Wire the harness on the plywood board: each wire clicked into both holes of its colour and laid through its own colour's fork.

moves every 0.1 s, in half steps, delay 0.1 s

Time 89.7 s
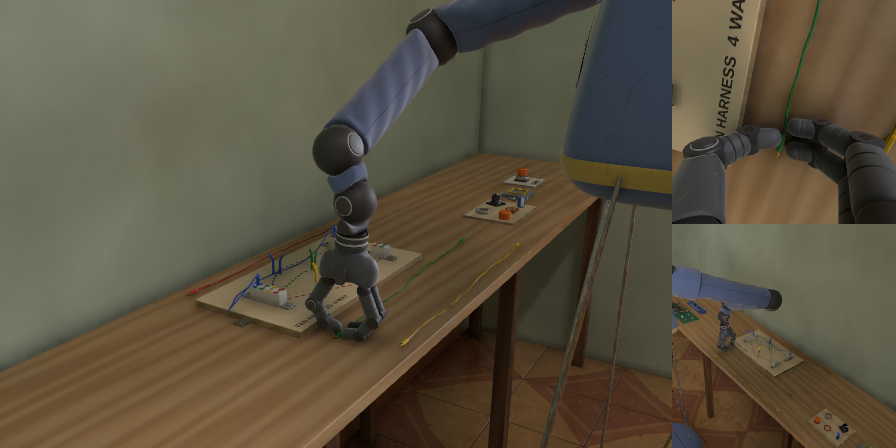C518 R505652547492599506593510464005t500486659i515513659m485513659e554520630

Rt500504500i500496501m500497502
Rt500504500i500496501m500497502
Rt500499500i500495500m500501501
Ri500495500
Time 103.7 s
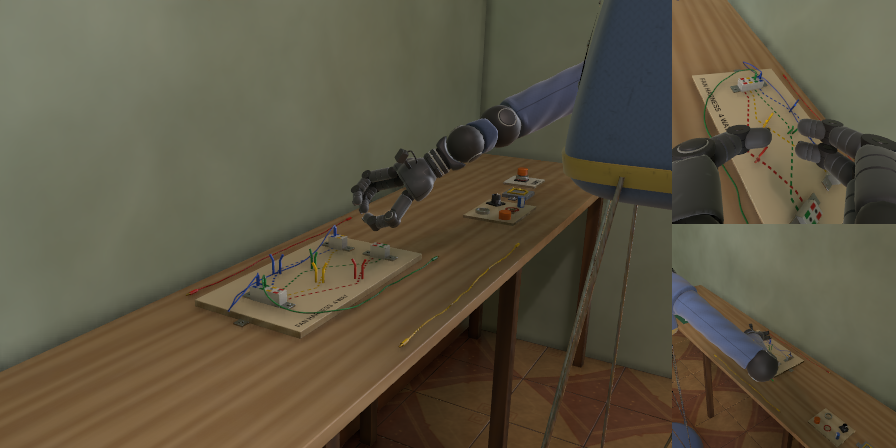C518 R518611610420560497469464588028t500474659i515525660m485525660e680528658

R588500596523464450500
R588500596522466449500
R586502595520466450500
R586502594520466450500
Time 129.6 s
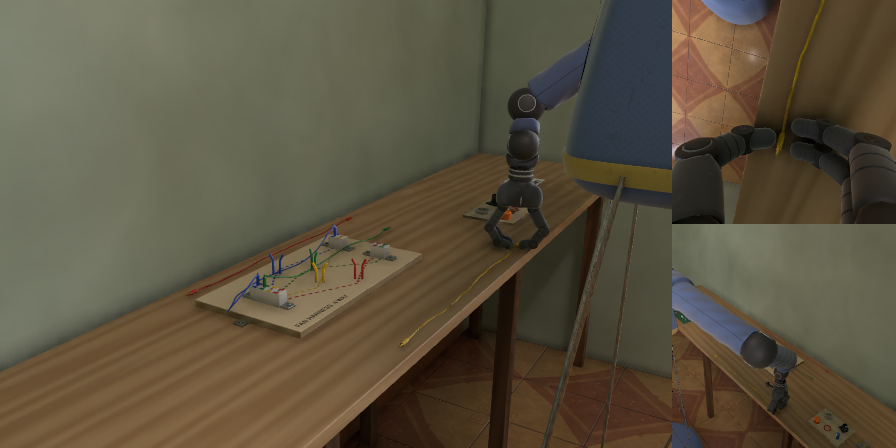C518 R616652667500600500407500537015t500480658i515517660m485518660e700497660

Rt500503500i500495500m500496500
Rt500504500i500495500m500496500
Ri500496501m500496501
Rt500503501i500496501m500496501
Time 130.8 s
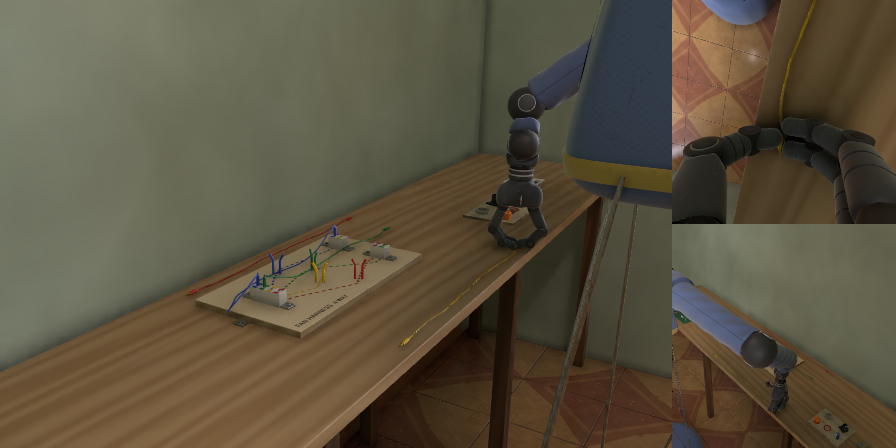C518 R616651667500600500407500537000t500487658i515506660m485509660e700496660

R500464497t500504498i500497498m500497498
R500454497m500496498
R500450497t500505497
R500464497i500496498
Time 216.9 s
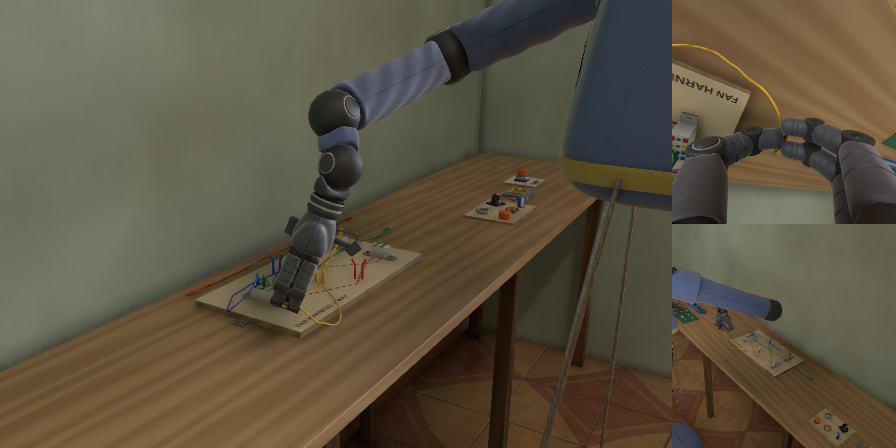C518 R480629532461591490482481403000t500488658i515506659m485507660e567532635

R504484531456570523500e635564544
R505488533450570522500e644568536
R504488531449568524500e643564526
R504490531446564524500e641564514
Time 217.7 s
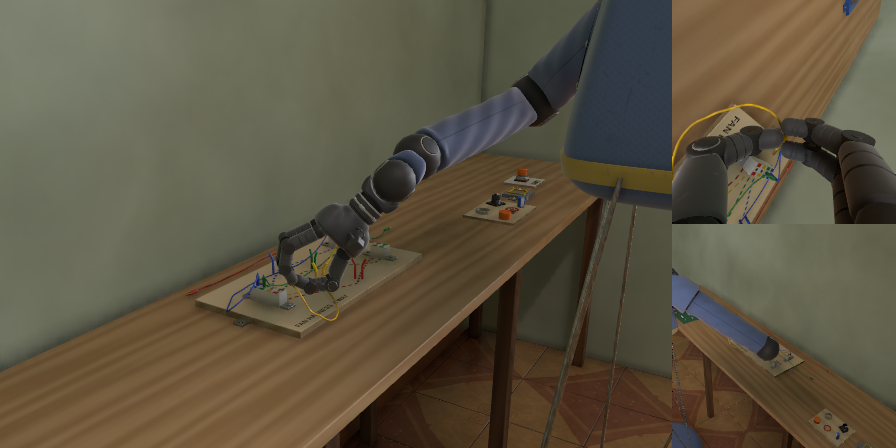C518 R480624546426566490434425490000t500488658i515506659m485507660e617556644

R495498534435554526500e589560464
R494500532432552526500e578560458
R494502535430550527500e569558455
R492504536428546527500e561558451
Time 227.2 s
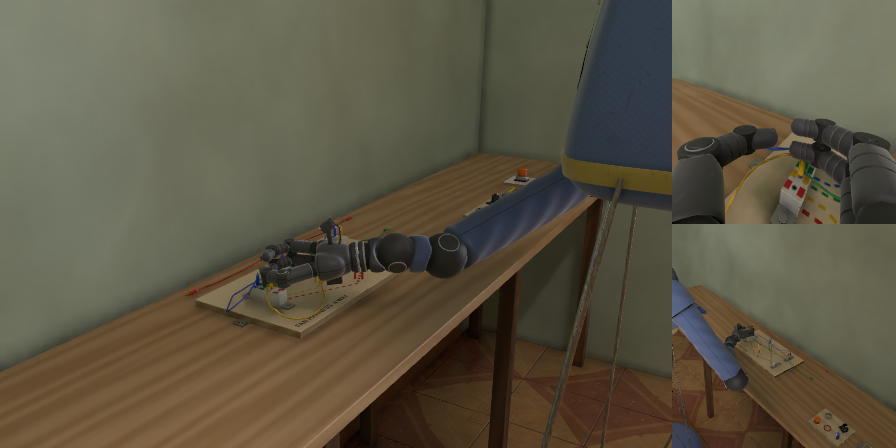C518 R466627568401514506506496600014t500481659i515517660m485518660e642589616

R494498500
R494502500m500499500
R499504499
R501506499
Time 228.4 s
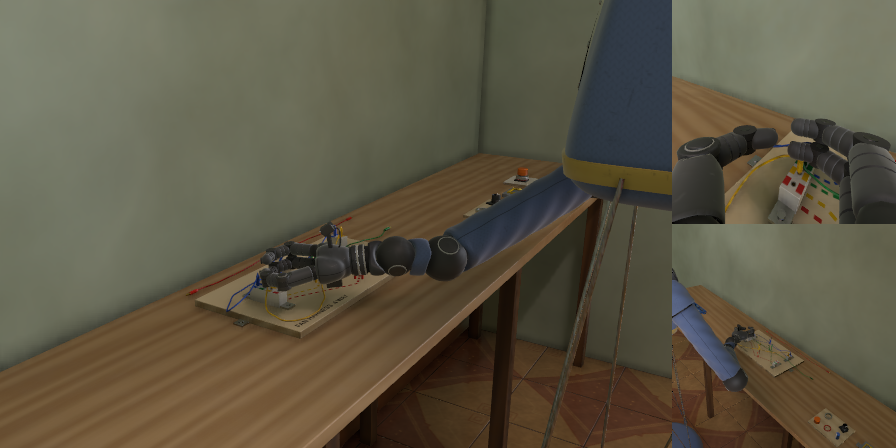C518 R466629568401514506506496600013t500481659i515517660m485515659e643589616

hold
R503510500m500503501
R504512499
R504514499m500503502
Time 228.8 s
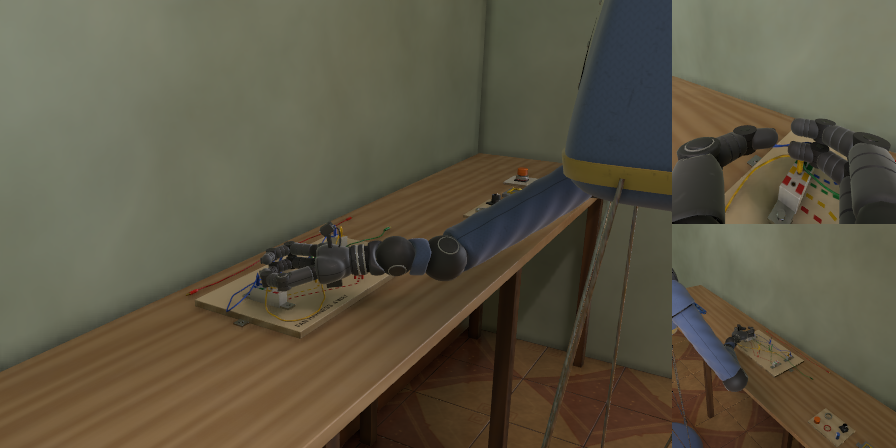C518 R466629568401514506506496600013t500481659i515517660m485516660e643589616

R504514499
R504516499
R504518499
hold
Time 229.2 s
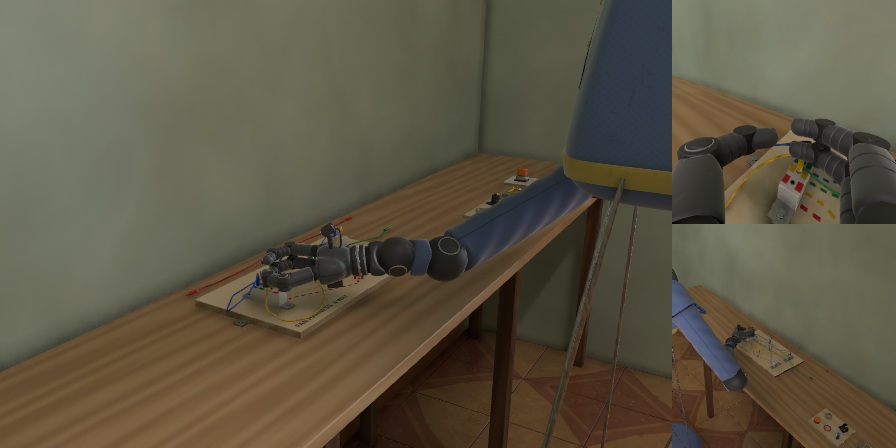C518 R466629569401514506506495600013t500481659i515517660m485517660e643589615

hold
hold
R503514497
R503516497
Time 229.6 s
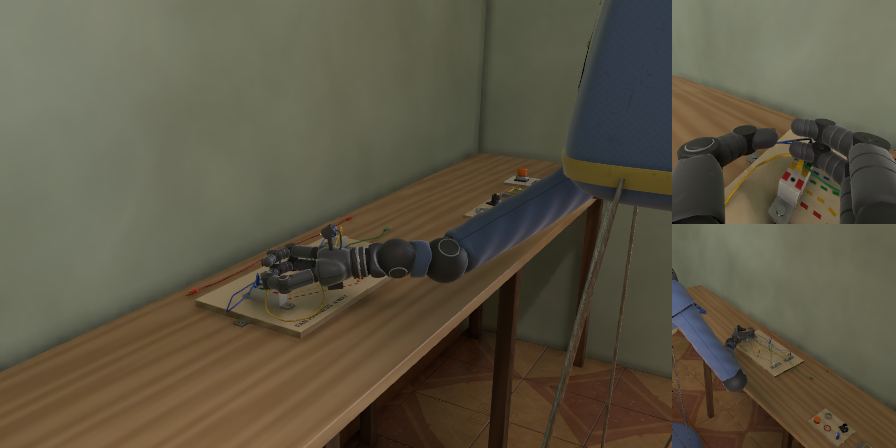C518 R466630569401514506506495600014t500481659i515517660m485518661e643590615

R503520497m500501500
R504522499e500502497
R504522499e501500499
Re503502497
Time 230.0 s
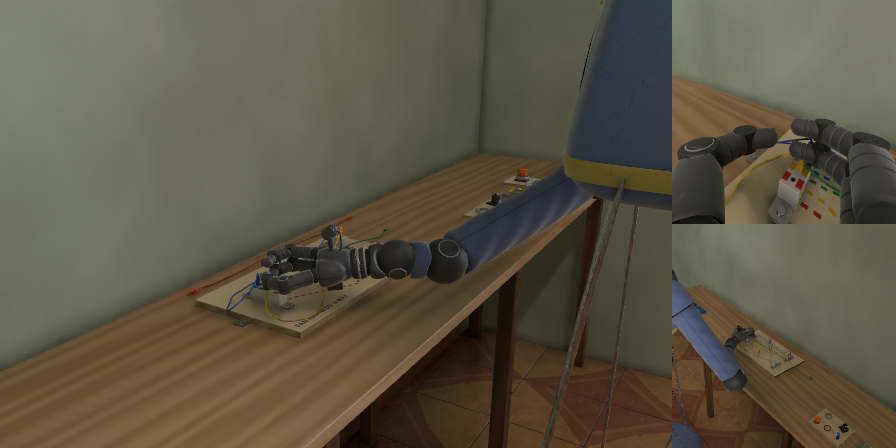C518 R466631569401514506506495600013t500481659i515517660m485517660e642590615

hold
hold
R506504498t500498500i500502500m500505502
R511486498
R534472502t500498500i500502500m500505501e533486519
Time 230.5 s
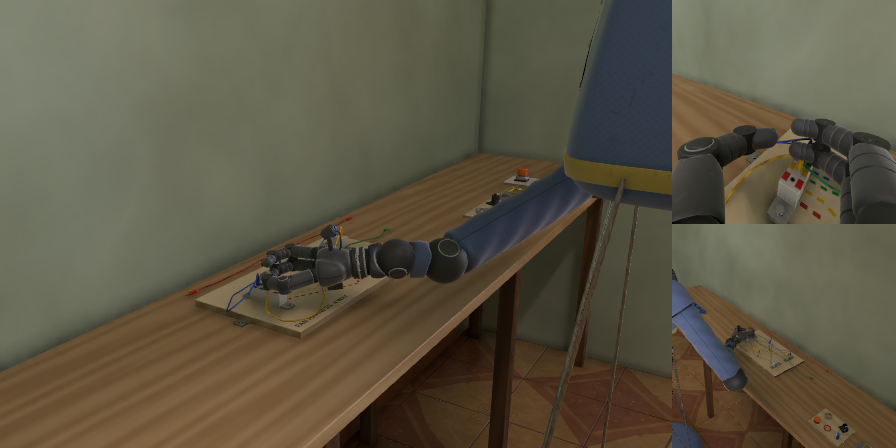C518 R466630569401515506506494600014t500481659i515517660m485518660e642589616

R562460509499500501500e553470536
R574444536504494496500m500501500e567442566
R570430564512490489500m500498499e567410593
R559430587516486485500e561386609
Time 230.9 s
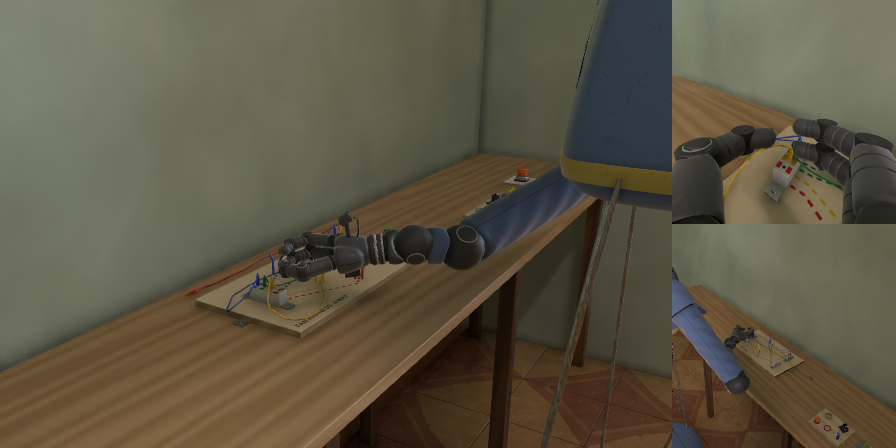C518 R477623572401516505504494600019t500479659i515519660m485522661e652583623

R552440595519484483500e557374607
R546458606522480480500e555366601
R541474616524478479500e548362591
R536486625526476475500e538364579
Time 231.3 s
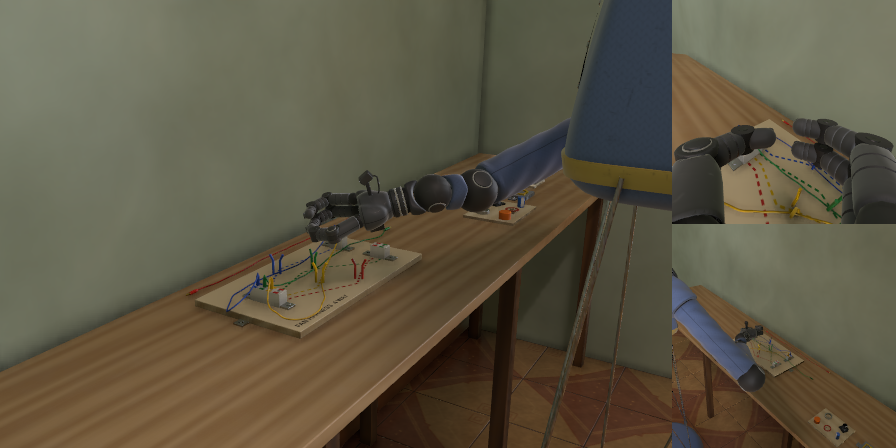C518 R488612592404528498492481598018t500479659i515519660m485520660e664559644

R533492628527474473500e530372567
R533496628529472469500
R533498631529472466500
R532498629529470464500
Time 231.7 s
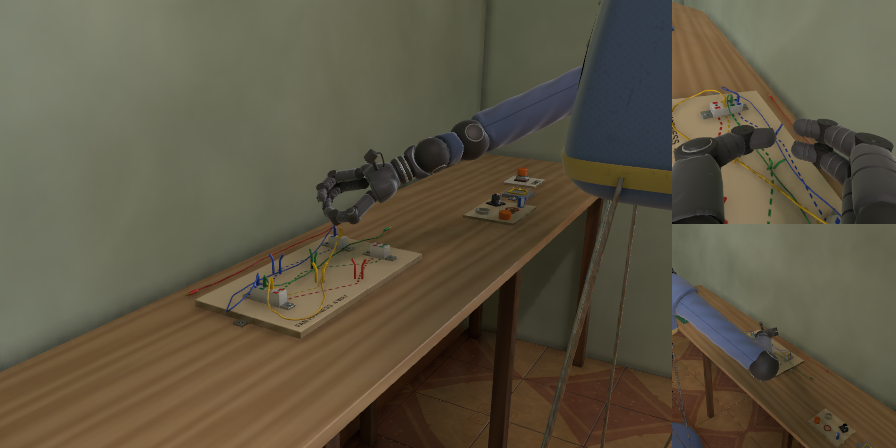C518 R496611618412546489471466590018t500479659i515519660m485520660e671534658

R530500628531468462500
R529502629529468461500e460434530
R529504626529468461500e443446526
R528506628529468458500e429456523
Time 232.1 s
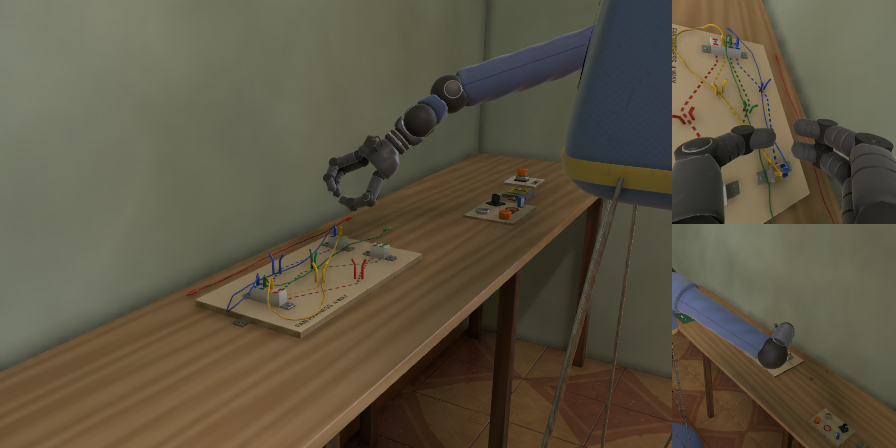C518 R503612645429568483444460572018t500479659i515519660m485520660e668518664

R528510625528468456500e408464520
R526512626528468456500e401468515
R528516625527468458500e392474510
R528518622525470459500e385476506
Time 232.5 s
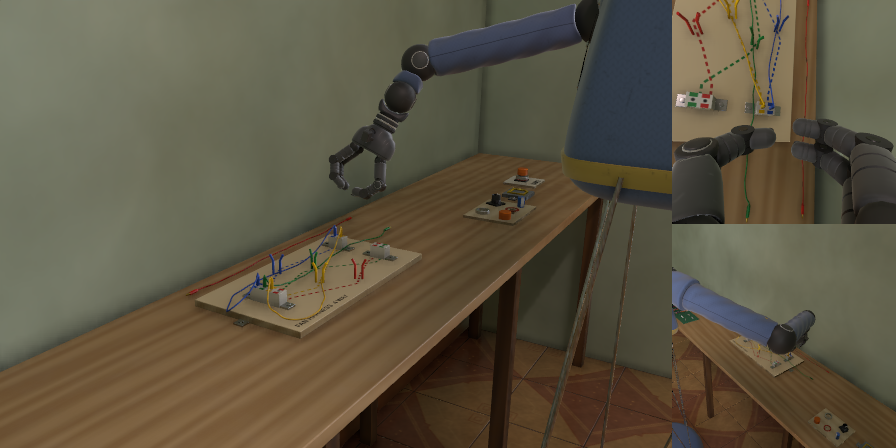C518 R510616671455588485420467549018t500479659i515519660m485520660e653510668

R528520622522470462500e378476501
R528522622520472466500e377482497
R527522621519476467500e377488488
R527520615517480471500e378490486
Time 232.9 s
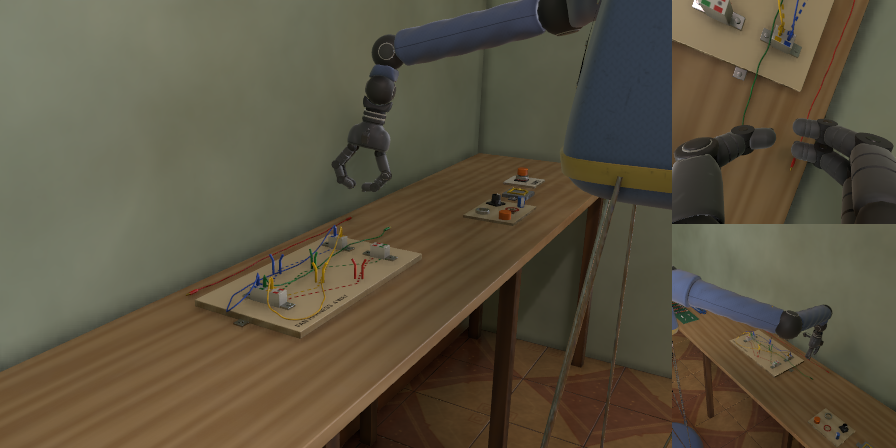C518 R517621697481598491405483526018t500479659i515519660m485520660e632505669

R523518608514482477500
R520514583511486482500
R515508553508492488500
R507500526
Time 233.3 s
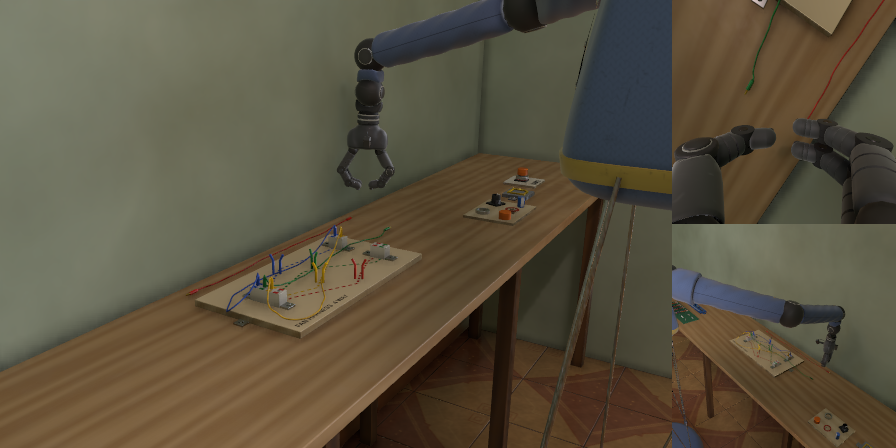C518 R523627720497600498401498513018t500479659i515519660m485520660e612504666

hold
R499494499
hold
R497498497501496499500t500497500i500504500m500503500
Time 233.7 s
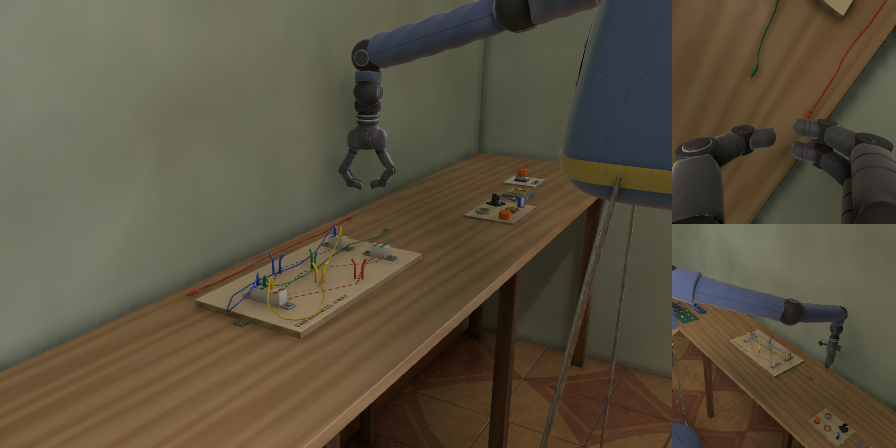C518 R524627724500600499401500511018t500479659i515519660m485520660e609504665

R491512502501472499500t500495500i500505500m500505500
R484526509500444500500
R478538514500424500500
R475542517501414501500m500501500
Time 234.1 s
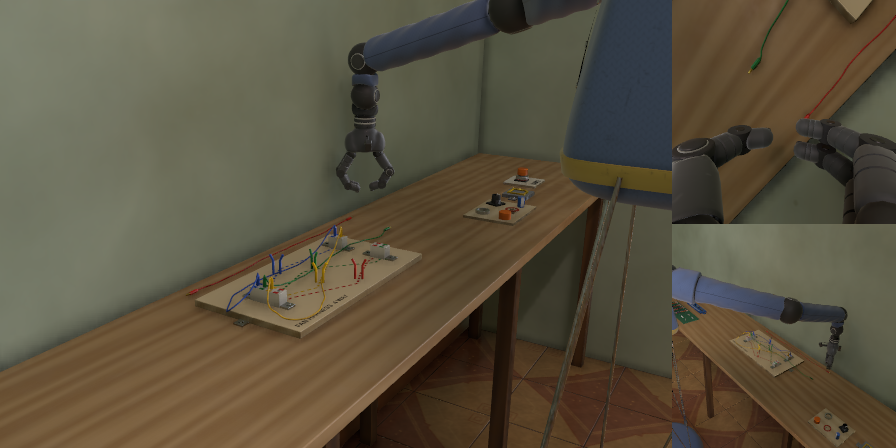C518 R522630725500600500400500491026t500475659i515523660m485524660e603505663

R475544517501412501500
R478544517501412501500e382544433
R481544512503426500500e377560419
R488542508503452500500e392574414
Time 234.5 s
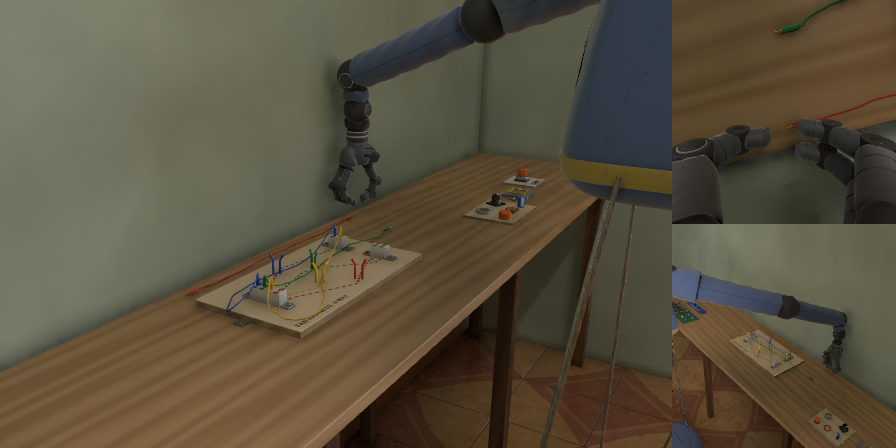C518 R516641729500600499425499434028t500474659i515524660m485525660e585510655

R493540501503476500500e421576423
R499536496e459562448
R505530490e490538477
R513516488e510512502
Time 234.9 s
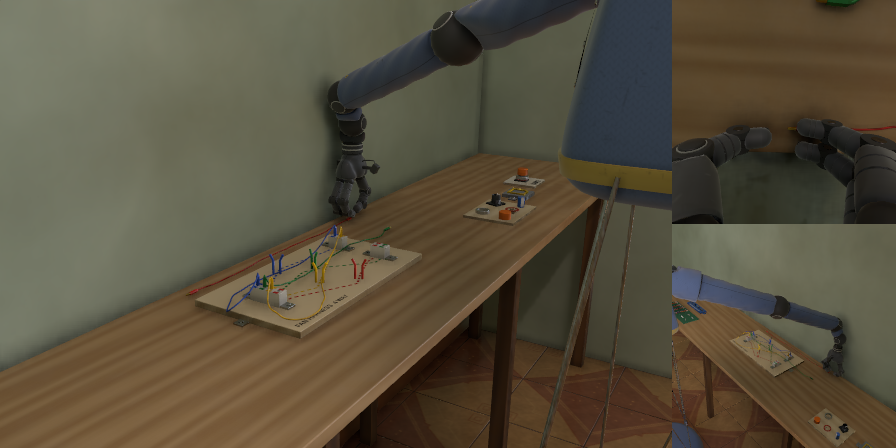C518 R513650732500600499442499418028t500474659i515524660m485525660e570521642

R522506483e531486526
R534506472e561474548
R537502470500500500500e564482545
R527500479i500502502m500501502e532504517
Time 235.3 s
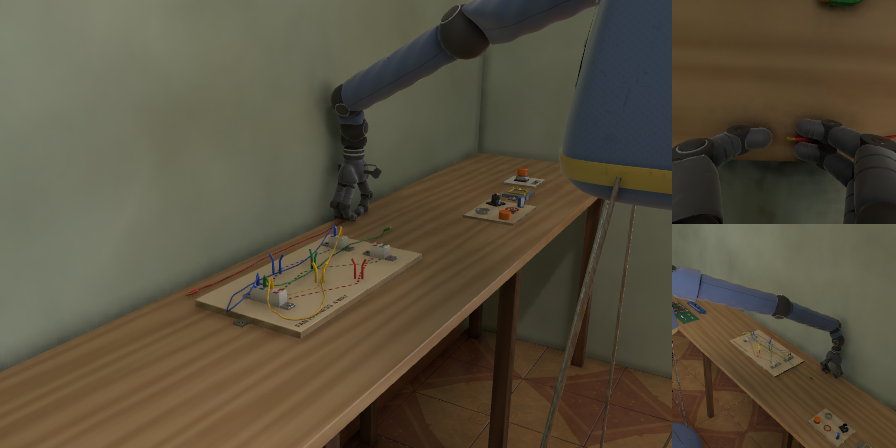C518 R516651730500600500442500418026t500475658i515523659m485524659e577516649

Rt500499502e496516493
Rm500501502
Ri500502502
R505488490
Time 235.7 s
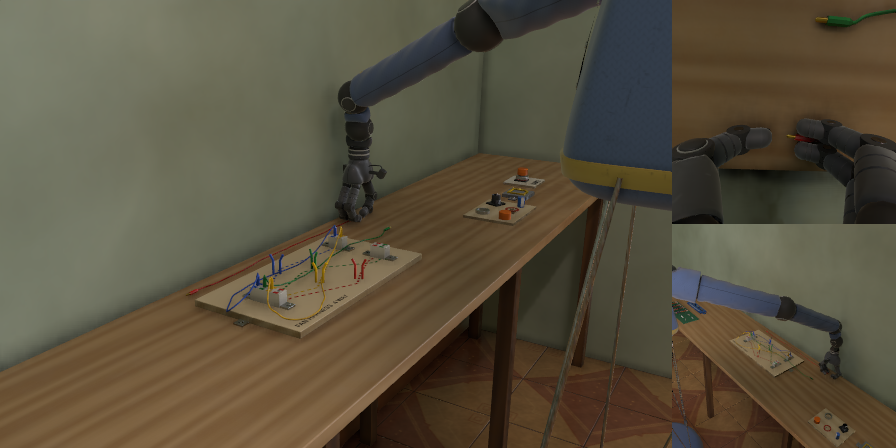C518 R518651728500600500443500418027t500475658i515524660m485524660e584514653

R508456491t500499501i500503501m500502501
R507428493500506500500i500501500m500501500
R510416494500518500500t500500499i500500499m500500499
R510430491500540500500i500499499
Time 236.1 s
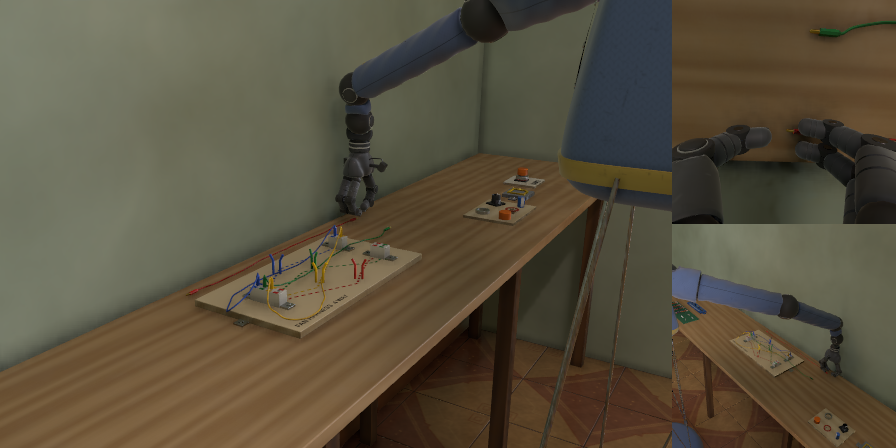C518 R519644728500600500441500419029t500474660i515526661m485525661e590507658

R510452491500568500500
R509468492497586500500
R512474492497594500500
R515474492499594499500
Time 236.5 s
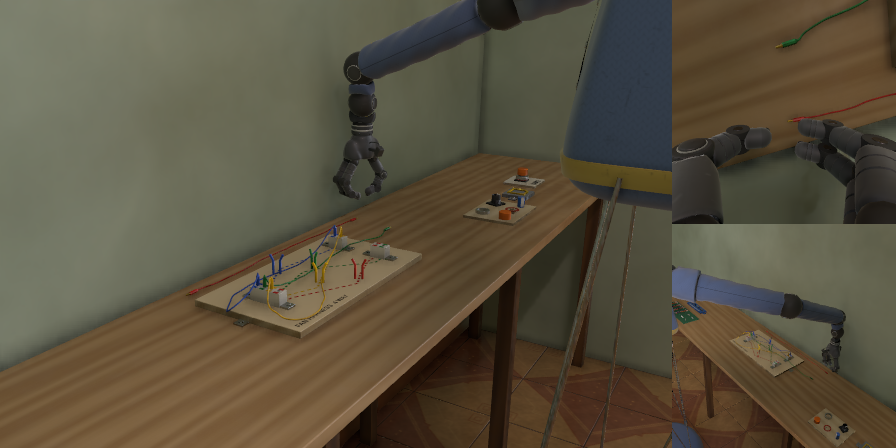C518 R520634727500600501413500452029t500474659i515525660m485525660e598503662

R516472491500594500500e511510504
R510472491500588500500e506506500
R510476494500572500500
R505486493500548500500
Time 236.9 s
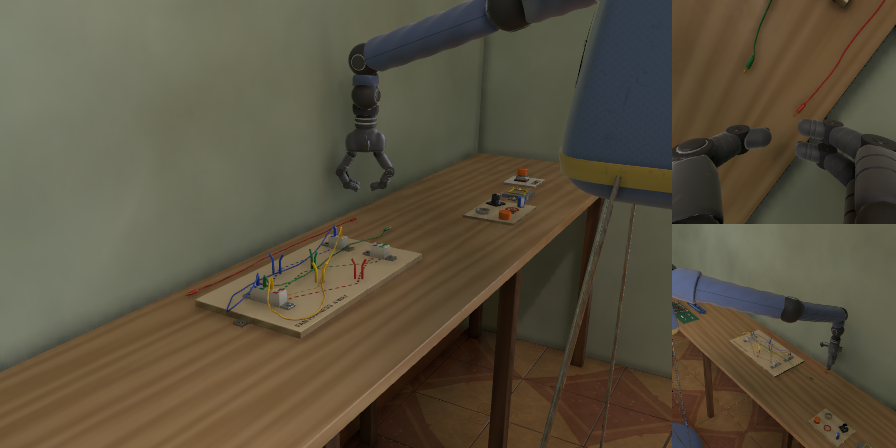C518 R523629726500600501401500517029t500474659i515525660m485525660e605503664

R503490495500522500500
hold
R502496496500500500500
hold
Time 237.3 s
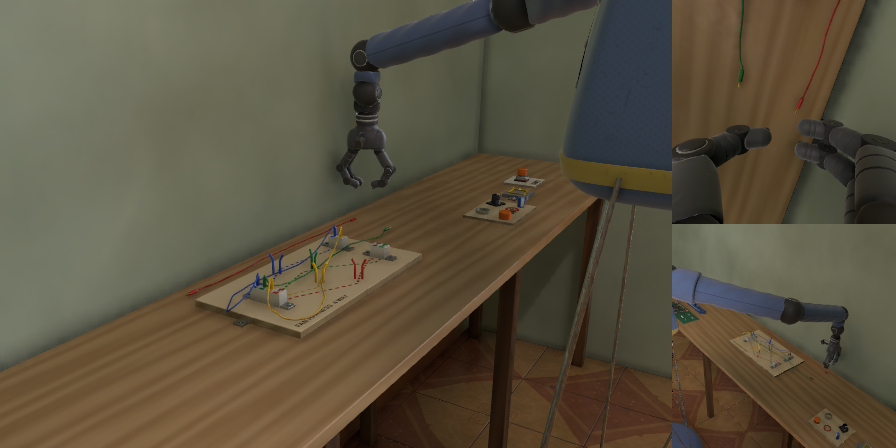C518 R523627726500600500407500538029t500474659i515525660m485525660e607504665

hold
hold
hold
R502494496
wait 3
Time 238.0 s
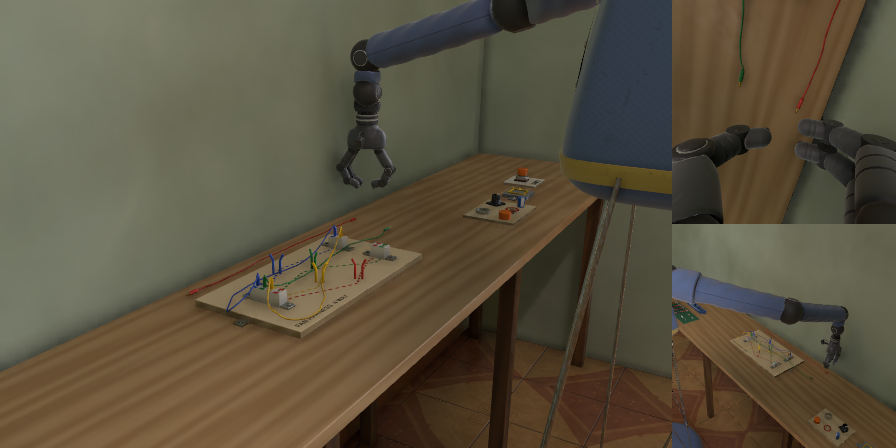C518 R524627726500600500407500538029t500474659i515525660m485525660e607504665

R484522491503504503500t500505500i500495500m500495500
R466548482505508509500
R453570474508510512500i500495500
R452572476509510510500t500502499i500498499m500498499
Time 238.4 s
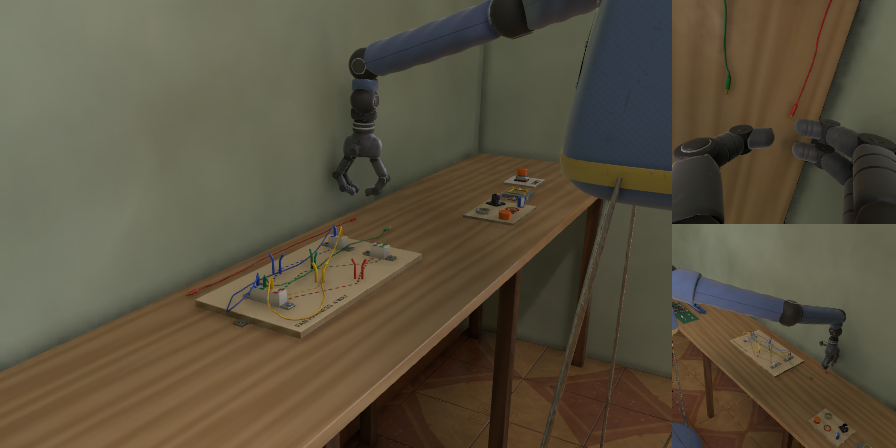C518 R519634724497600503409496541021t500478659i515521660m485521660e606507664

R463566479507508507500t500501500i500499500m500499500
R480554486504504504500t500502499i500496499m500496499
R493544493t500499500i500500501m500500501
R499538496t500499500
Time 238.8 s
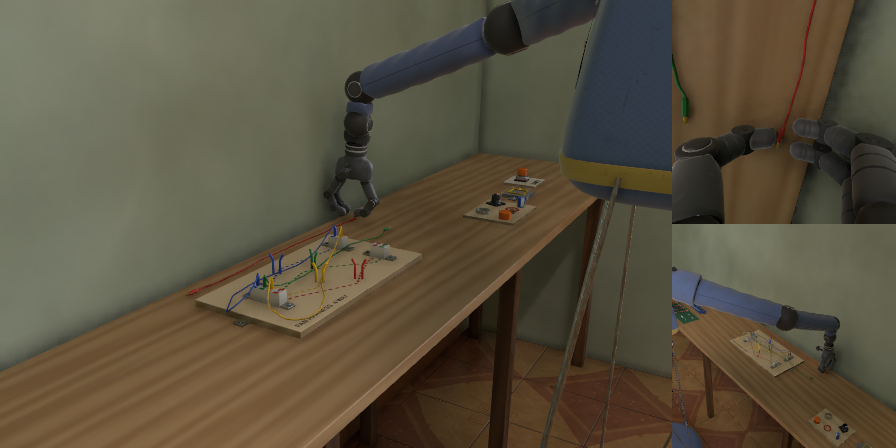C518 R512648721493600506411491545016t500480658i515518660m485518659e602516660

R503524497t500499501m500503501
Ri500501500
Rm500501500
hold
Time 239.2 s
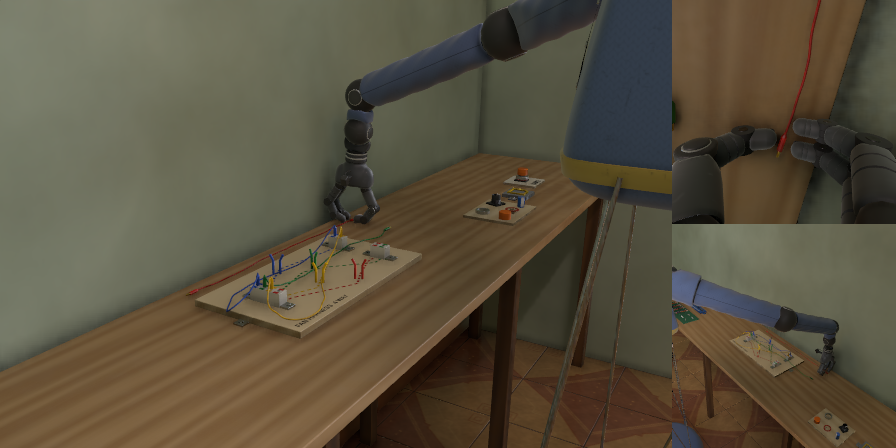C518 R513652721493600506411490545017t500480657i515520660m485520660e600519658

Rt500502503i500495500m500495500
Rt500503502
Rt500503502i500495500m500495500
Rt500502502i500495500m500494500
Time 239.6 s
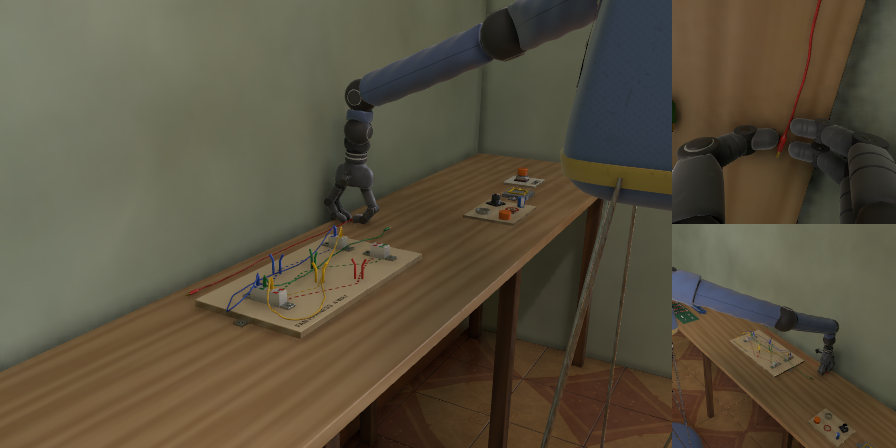C518 R512651721493600506411491545011t500483657i515516660m485516660e600519658

Rt500502502i500495500m500495500
Ri500495500m500494500
Rt500502502i500495500m500494500
Rt500503502i500495500m500494500
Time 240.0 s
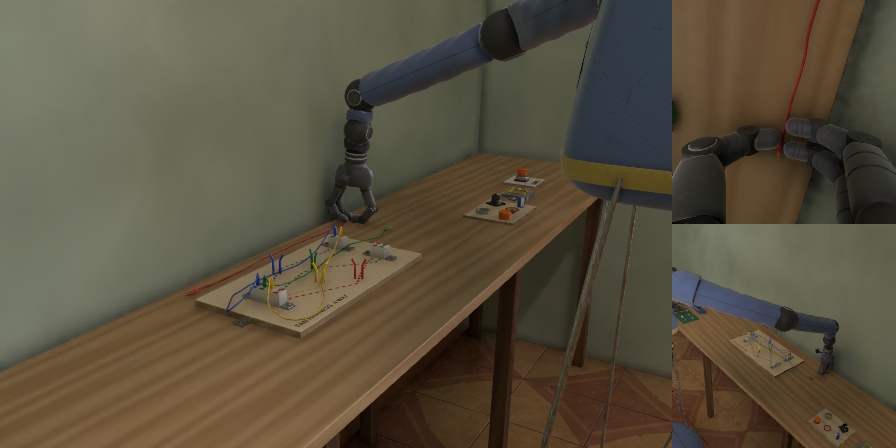C518 R512651721493600506411491545002t500485657i515510660m485510661e600519658

Rt500498501i500495500m500499499
Ri500495500m500500499
Rt500501500i500499499m500497499
Rt500503500i500499499m500496499
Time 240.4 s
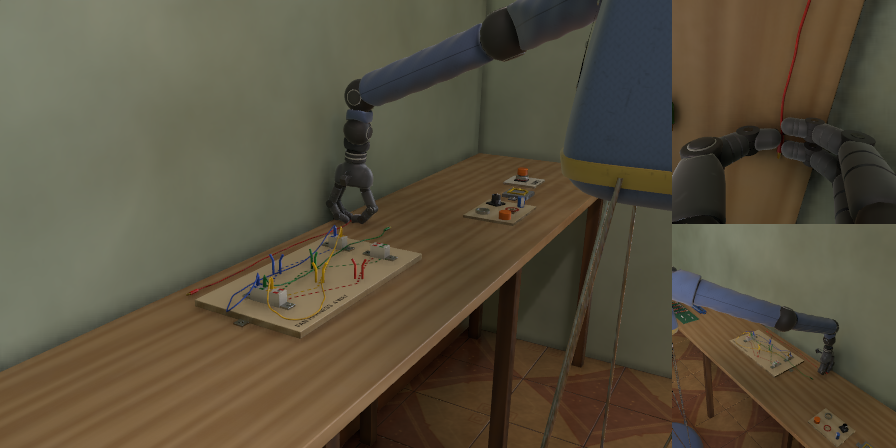C518 R512651721492600506411490545000t500485657i515505660m485508660e599519658

Rt500505499i500498498m500494498
Rt500505499
R499500496
R499494496
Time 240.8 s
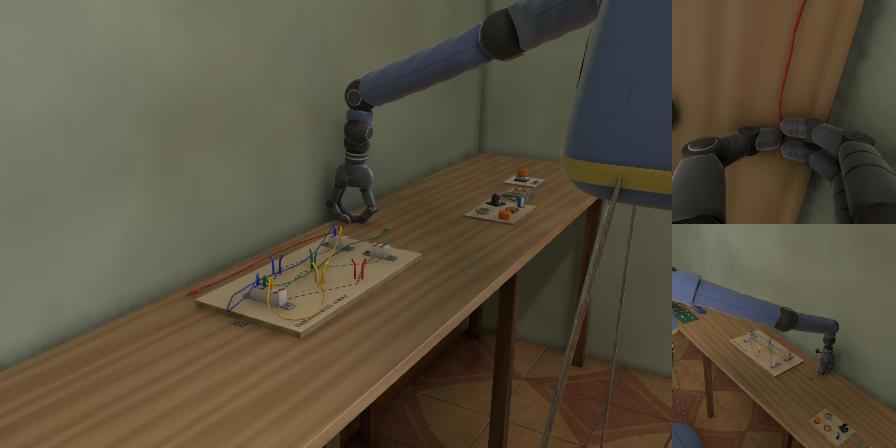C518 R512651721493600506411490545000t500486657i515505659m485507660e600519658

R499484496
R500474497
R502462496e501482504
R503452495e505476506
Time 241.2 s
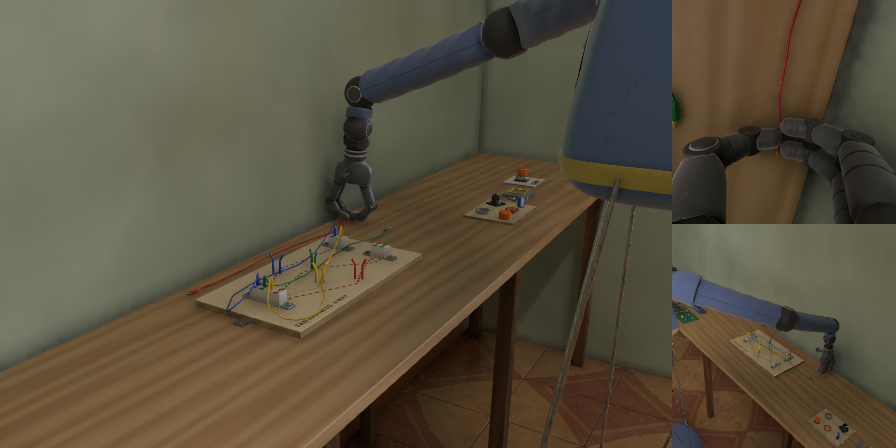C518 R512649721492599507411490545000t500486658i515505659m485506660e601518659

R504446496e504476507
R502462496
R500486497500500500500
hold
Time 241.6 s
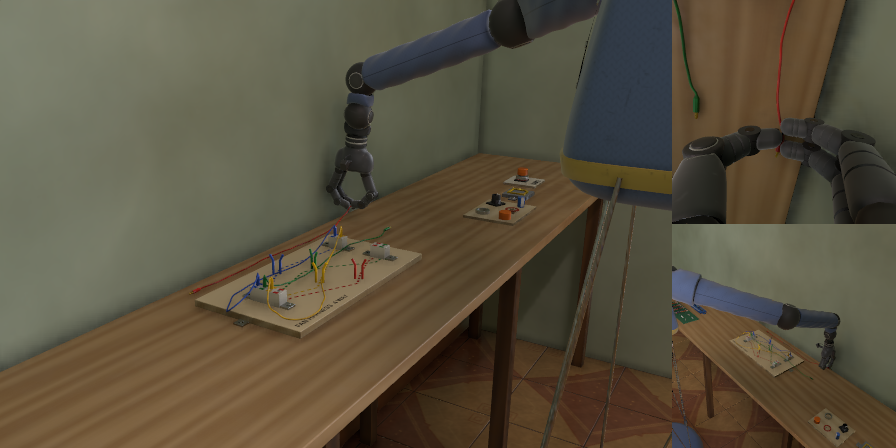C518 R512641721492599507411490545000t500486658i515505659m485506660e605512662

hold
hold
hold
hold
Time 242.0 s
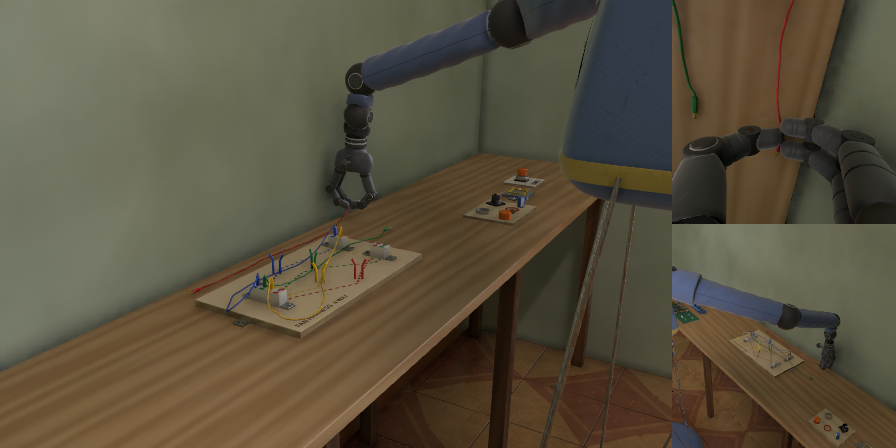C518 R512641721492599507411490545000t500486658i515505659m485506660e605512662

hold
hold
hold
hold
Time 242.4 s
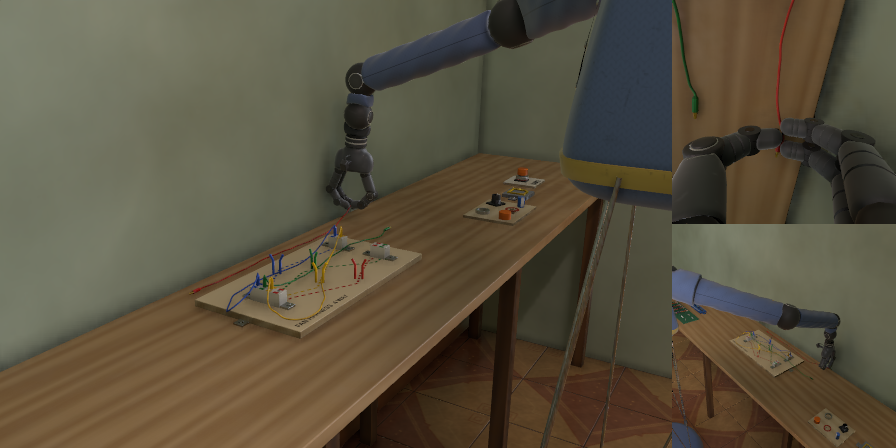C518 R512641721492599507411490545000t500486658i515505659m485506660e605512662

R503472495
R503446492500502503500
R505418490498502504500
R508402488497502505500
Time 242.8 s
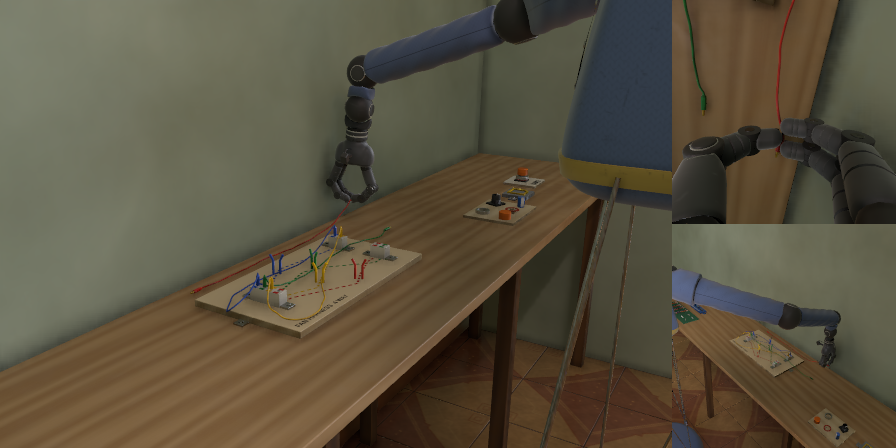C518 R512634721491599507412489546000t500486658i515505659m485506660e608510664

R507382486495504507500e541450520
R507372486495504507500e540448518
R505366485494504508500e539448517
R507368483494504508500e539452514
